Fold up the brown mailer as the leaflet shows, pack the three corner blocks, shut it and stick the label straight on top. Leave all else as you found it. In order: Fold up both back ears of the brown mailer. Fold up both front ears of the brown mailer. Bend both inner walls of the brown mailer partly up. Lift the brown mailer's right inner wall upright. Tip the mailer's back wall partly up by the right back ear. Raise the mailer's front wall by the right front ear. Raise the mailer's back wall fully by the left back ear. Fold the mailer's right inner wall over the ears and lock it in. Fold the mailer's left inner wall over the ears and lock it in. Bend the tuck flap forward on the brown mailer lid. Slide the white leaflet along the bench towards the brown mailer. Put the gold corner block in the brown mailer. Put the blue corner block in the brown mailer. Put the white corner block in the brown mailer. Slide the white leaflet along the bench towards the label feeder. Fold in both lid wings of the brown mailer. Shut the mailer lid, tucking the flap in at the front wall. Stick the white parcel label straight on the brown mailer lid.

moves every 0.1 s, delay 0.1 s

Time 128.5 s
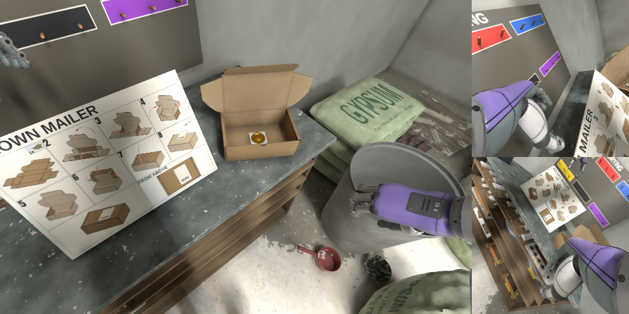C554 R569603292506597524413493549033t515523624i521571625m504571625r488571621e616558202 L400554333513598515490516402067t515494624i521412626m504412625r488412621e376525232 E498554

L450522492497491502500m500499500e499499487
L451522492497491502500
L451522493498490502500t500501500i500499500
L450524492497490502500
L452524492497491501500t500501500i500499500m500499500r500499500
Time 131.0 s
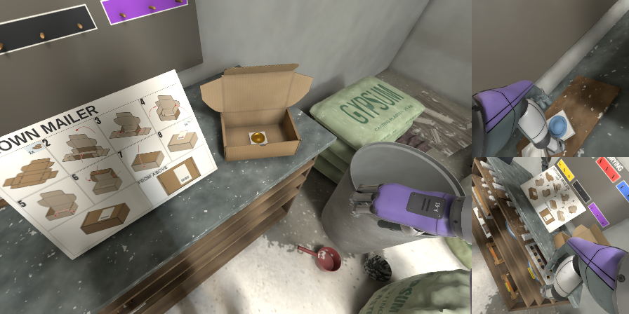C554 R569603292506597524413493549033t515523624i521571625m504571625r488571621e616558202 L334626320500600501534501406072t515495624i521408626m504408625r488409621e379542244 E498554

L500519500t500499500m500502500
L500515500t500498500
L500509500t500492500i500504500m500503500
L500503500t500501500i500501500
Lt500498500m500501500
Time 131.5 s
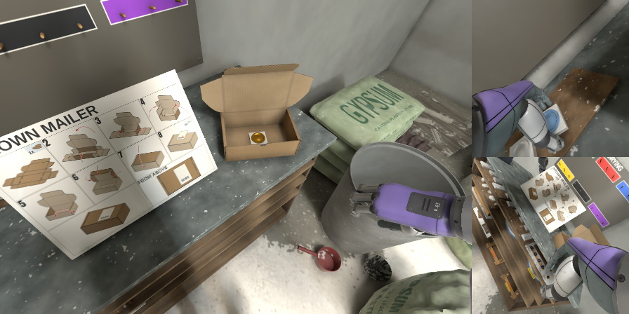C554 R569603292506597524413493549033t515523624i521571625m504571625r488571621e616558202 L334633320500600501534501406065t515492624i521411626m504411625r488412621e381549247 E498554

Li500501500m500502500r500503500
Lt500498500i500501500m500501500
Lt500492500i500504500m500502500
Lt500485499i500507500m500504500
Lt500485499i500507500r500503500
Lt501482498i500509500m500506500
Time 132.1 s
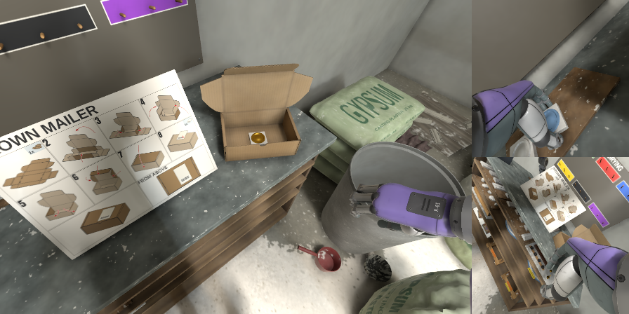C554 R569603292506597524413493549033t515523624i521571625m504571625r488571621e616558202 L334633320500600501534501406054t515485624i521416626m504415625r488415621e381548247 E498554

Lt501486498i500509499m500506499r500505500
Lt501485498i500510499m500507499r500503500
Lt501484498i500510499m500507499
hold
hold
hold
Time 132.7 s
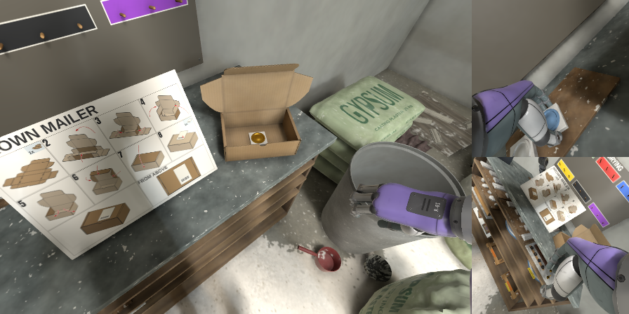C554 R569603292506597524413493549033t515523624i521571625m504571625r488571621e616558202 L334633320500600501534501406051t515484624i521418625m504418625r488417621e381548247 E498554

L502478502
L504456504500501499500
L510445509500502499500
L519449516499504497500
L524453521498505497500
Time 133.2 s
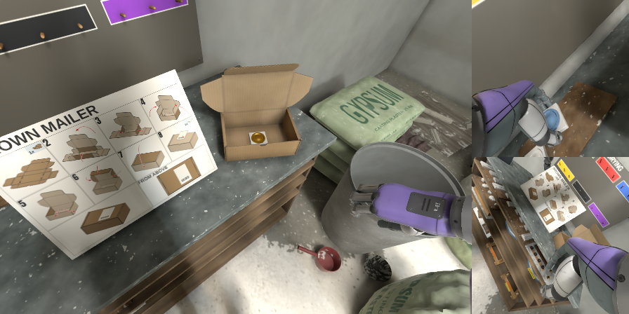C554 R569603292506597524413493549033t515523624i521571625m504571625r488571621e616558202 L337616323501600500531500405051t516484624i521418625m504418625r488417621e378539243 E498554

L526455523497506497500
L529455523498506497500
L530458522499506496500e500490508
L533459521500506497500
L536460521501507498500
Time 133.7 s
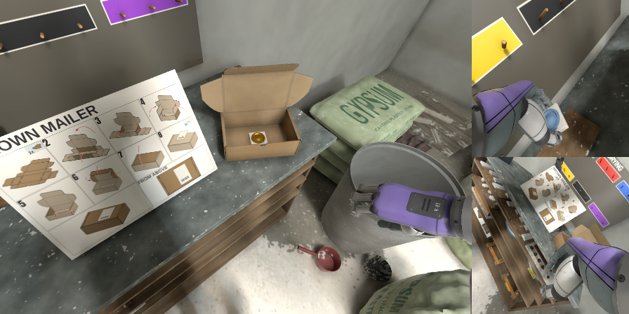C554 R569603292506597524413493549033t515523624i521571625m504571625r488571621e616558202 L352593335506600497521496402051t516484624i521418625m504418625r488417621e377533243 E498554

L539464519502507499500
L541466518503507499500t500483497
L544467517503508499500
L544469516504508499500
L546469516504508499500
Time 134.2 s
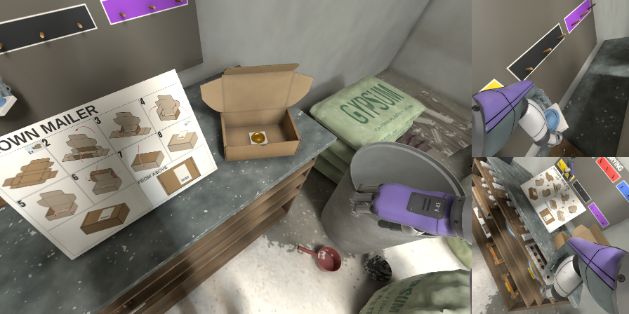C554 R569603291506597524413493549033t515523624i521571625m504571625r488571621e616558202 L373575344508600500508499400051t516484624i521418625m504418625r488417621e378530246 E498554

L546469515505508500500
L545470515505508500500
L545470515504508500500
L546472515504507500500
L547474513504507499500e506493517
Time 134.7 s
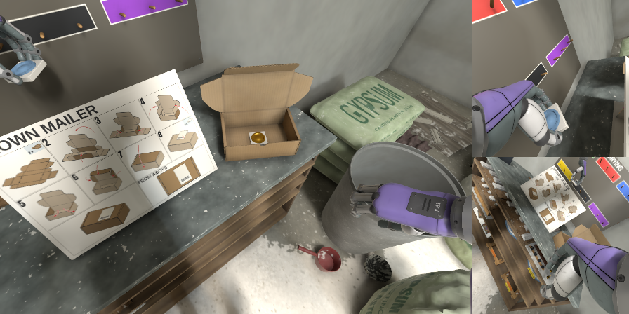C554 R569603291506597524413493549033t515523624i521571625m504571625r488571621e616558202 L397559353508599507494508400051t516484624i521418625m504418625r488417621e379529252 E498554

L551479508503507498500e506494516
L554483504503506498500
L555494498502504498500
L555499494501503497500
L553508489499502497500
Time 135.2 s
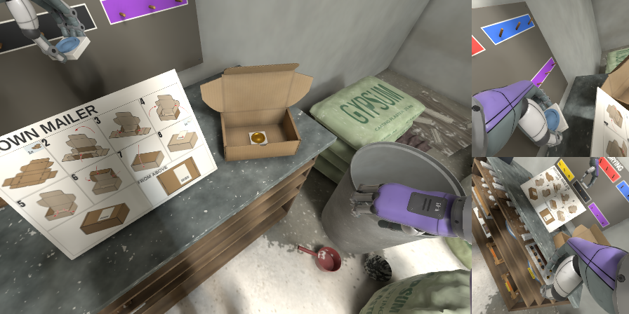C554 R569602291506597524413493549033t515523624i521571625m504571625r488571621e616558202 L424551355511599511485513402051t516484624i521418625m504418625r488417621e382527261 E498554

L553512486499502497500
L552514484499501496500e506503511
L553515484499501496500e508503514
L552514484499500496500e511504518
L553516483498500496500e514507521
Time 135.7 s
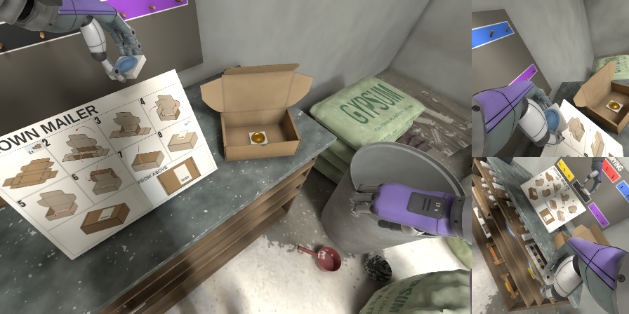C554 R569603292506597524413493549033t515523624i521571625m504571625r488571621e616558202 L452557348517598510483513402051t516484624i521418625m504418625r488417621e386529267 E498554

L551515484498501497500e516508523
L552515485499501497500t499483497e520508526
L552519488498499497500
L551522493498498498500
L546529501498496501500
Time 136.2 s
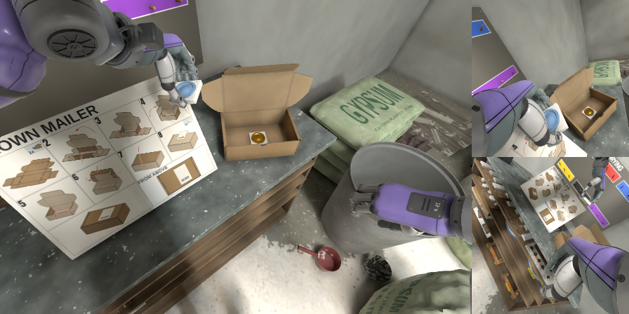C554 R569603292506597524413493549033t515523624i521571625m504571625r488571621e616558202 L477565341522597507484511402051t515484624i521418625m504418625r488417621e395534280 E498554

L542535509498494503500
L534540518498492505500e543516529
L528543525497491507500e545515525
L523544529497491508500e545515521
L520545530498490508500e547516518
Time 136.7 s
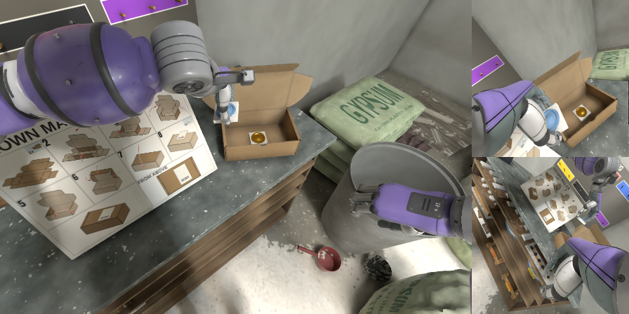C554 R569603292506597524413493549033t515523624i521571625m504571625r488571621e616558202 L498586349514599504497505400051t515484624i521418625m504417625r488417621e416542296 E498554

L517545530498490508500e547516514
L516545532498491508500e549516510
L510543534499493506500e543515506
L504541532500496503500e533515502
L499526521500498501500
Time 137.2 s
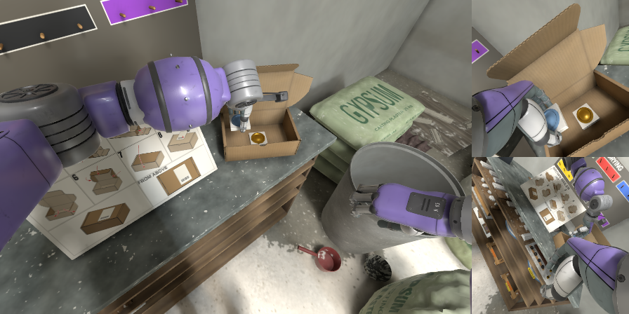C554 R569603292506597524413493549033t515523624i521571625m504571625r488571621e616558202 L505609365501600501512501401051t515484624i521418625m504417625r488417621e440550303 E498554

hold
L498500502501500500500
hold
L499500501
L500500501e501510497
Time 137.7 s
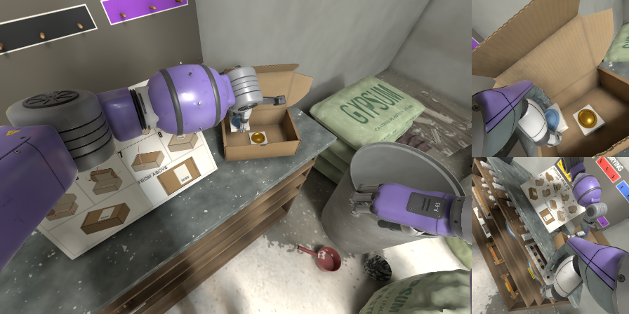C554 R569603292506597524413493549033t515523624i521571625m504571625r488571621e616558202 L505614369500600501512501401051t515484624i521418625m504417625r488417621e445553303 E498554

Le502520492
Le504525490
Lt501483497i499510499e506525489
Le508525488
Le509524488
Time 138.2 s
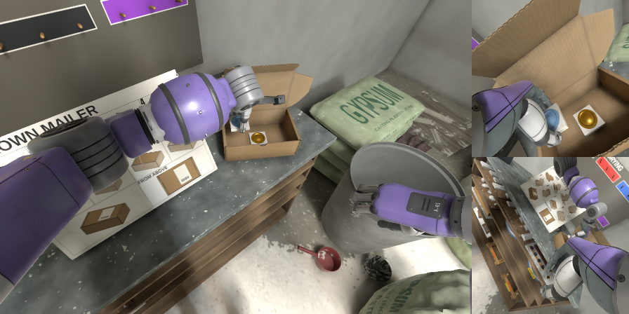C554 R569603292506597524413493549033t515523624i521571625m504571625r488571621e616558202 L505613369500600501512501401051t515484624i521418625m504417625r488417621e447562299 E498554

Le510520489
hold
hold
hold
hold
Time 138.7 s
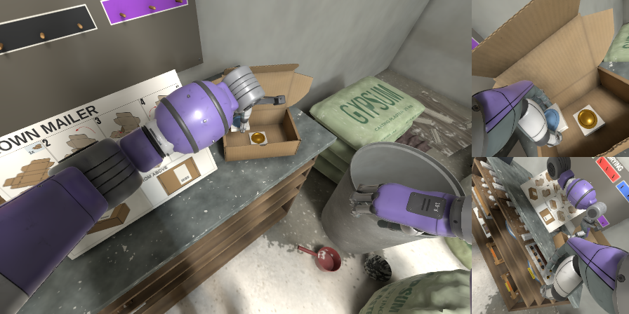C554 R569603292506597524413493549033t515523624i521571625m504571625r488571621e616558202 L505614369500600501512501401051t515484624i520418625m504418625r488417621e450570295 E498554

hold
L500519500
L500538499
L500546498
L500537500
L500529500
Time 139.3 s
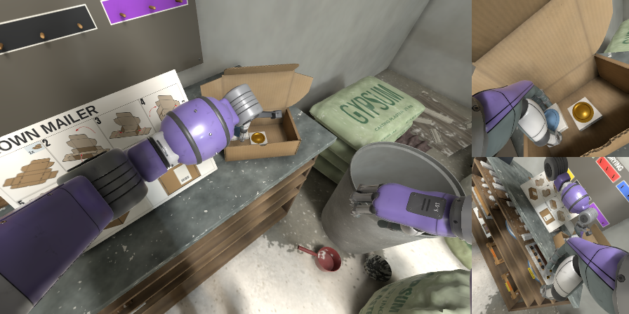C554 R569603292506597524413493549033t515523624i521571625m504571625r488571621e616558202 L505626369500600501512501401051t515484624i520418625m504418625r488417621e452574292 E498554

L500520500
L500510499
L500503500
hold
hold
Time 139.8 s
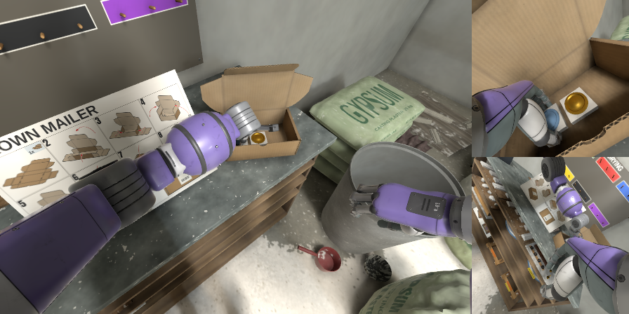C554 R569603292506597524413493549033t515523624i521571625m504571625r488571621e616558202 L505635369500600501512501401051t515484624i520418625m504418625r488417621e455576291 E498554

Lt501485497i500508499
Lt501487498i500507500m501505500
L499500500t500491499i500505500m501503500r500501500
Lt500497500i500502500m500501500
L500499500t499501500i500499500m499499500r500499500
L500499500t500501500m499498500r500498500
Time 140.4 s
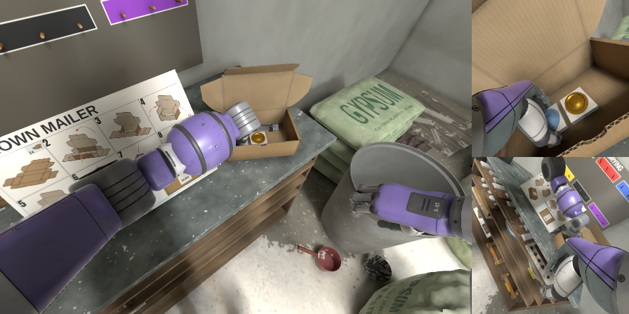C554 R569603292506597524413493549033t515523624i521571625m504571625r488571621e616558202 L505634369500600501512501401052t516484624i521417626m504417625r488417621e455576290 E498554

L500499500t500502500i500498500m500498500r500497500
Lt500502500i500497500m500497500r500497500
Lt500502500
Lt500504500i500499500m500500499r500501500
Lt500505500i500499500m501500500r500499500
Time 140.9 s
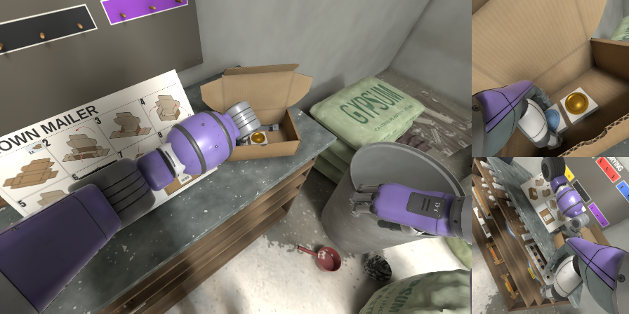C554 R569603292506597524413493549033t515523624i521571625m504571625r488571621e616558202 L505634369500600502512501401059t515487624i521414626m504414625r487414621e454576290 E498554

L500499500t500506500m500499500r500498500
hold
Lm500499500
L500496500
L501481497
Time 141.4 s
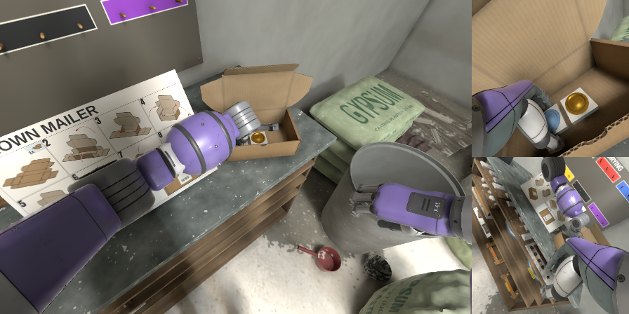C554 R569603292506597524413493549033t515523624i521571625m504571625r488571621e616558202 L505634369500600501512501401065t515494624i521413626m504413625r487412621e454576290 E498554

L501464494
L501454492
L500454491e487488508
L499453489500501499500
L496452486500503498500
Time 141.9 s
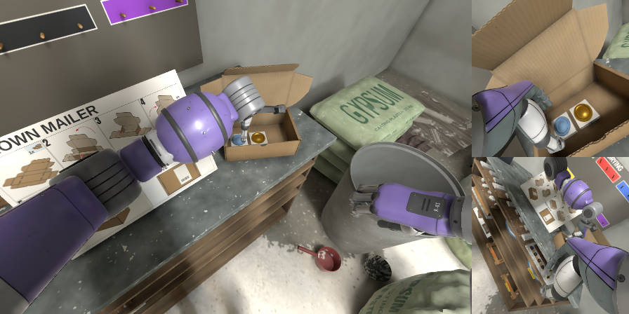C554 R569603292506597524413493549033t515523624i521571625m504571625r488571621e616558202 L505614365500600502512502401066t515494624i521413626m504413625r487412621e449573293 E498554

L490454480501505496500
L485455474502508494500
L482456469502510493500e460496493
L481457469502510492500
L480456469502510492500
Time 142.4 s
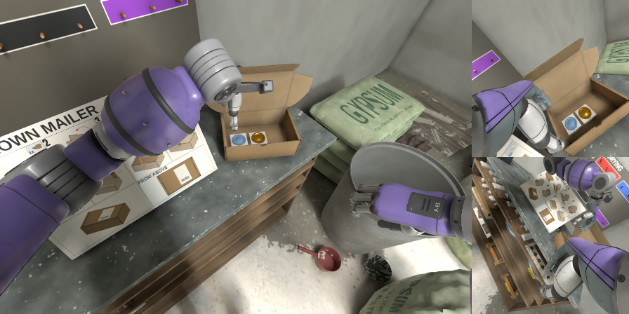C554 R569603292506597524413493549033t515523624i521571625m504571625r488571621e616558202 L500590353510599505500505400066t515494624i521413626m504413625r487412621e434570292 E498554

L477457471501510493500
L470459476501509494500
L464463484502507495500
L457468494502505497500
L452473502501503499500e463481483
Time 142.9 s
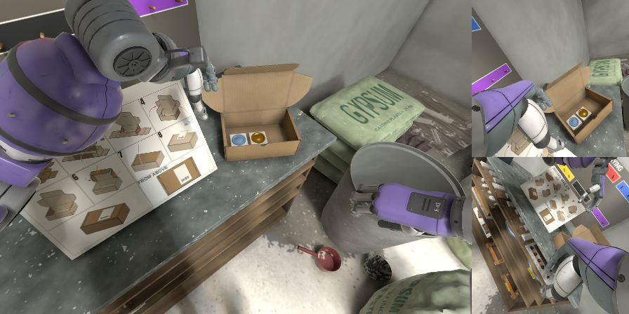C554 R569603292506597524413493549033t515523624i521571625m504571625r488571621e616558202 L485569341522597507486511402066t515494624i521413626m504413625r487412621e415566285 E498554

L449479509501502502500
L449483513501501503500
L449485515501500503500
L448485516501499503500
L448485517501499503500
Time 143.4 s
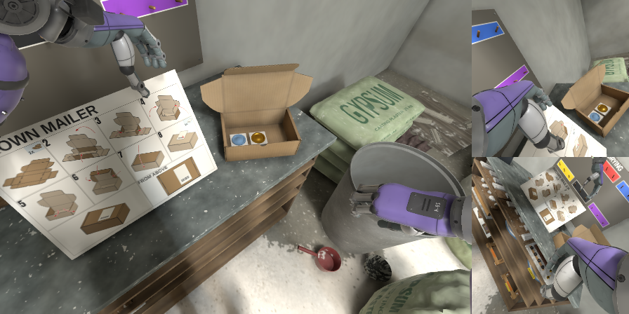C554 R569603292506597524413493549033t515523624i521571625m504571625r488571621e616558202 L458559346519598509483512402066t515494624i521413626m504413625r487412621e399557276 E498554

L448486516501499503500
L449486516501499504500
L449487515501499504500
L446489513501499503500
L445494510501498503500
